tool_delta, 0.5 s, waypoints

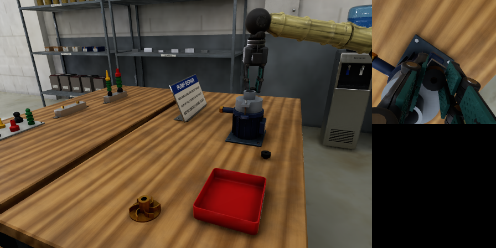R 251 208 906, 0 100 1, 99 0 -10, 26. Camera 390, -1 36 93, 100 3 0

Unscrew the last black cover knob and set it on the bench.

R499499498500500389494
